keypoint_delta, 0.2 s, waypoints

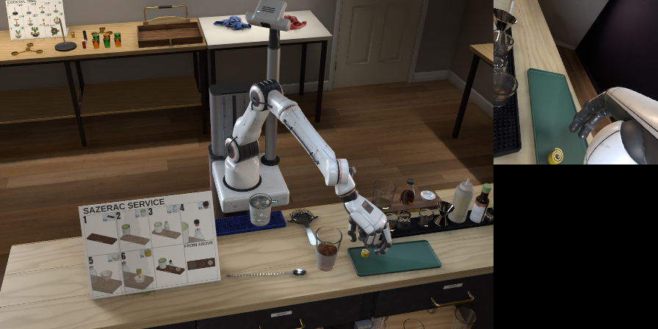R 410 1234 1280, -1 100 0, 84 1 -54, 69, tips 22 21 177, 34 111 178, 9 111 178, -14 57 94, -30 56 84. Base. Camera 1305, 0 58 82, 100 0 0

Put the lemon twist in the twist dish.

R505531506510501492489501505t500506500i500493500m500493500r500501499l500500500 B501500500
